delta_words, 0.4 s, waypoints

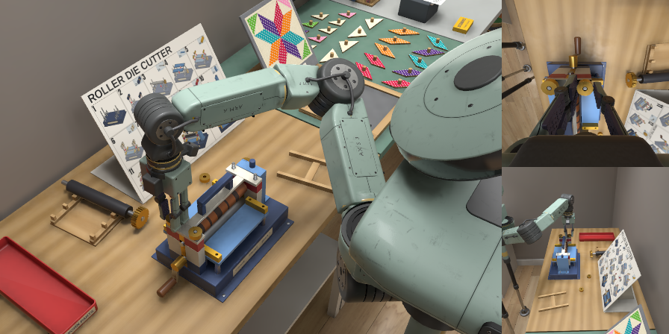R -153 843 756, 0 100 0, -81 0 58, 26. Base. Camera 1022, 0 68 73, 100 -1 0

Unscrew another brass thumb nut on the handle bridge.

R ccw 41 close 4 B500500500
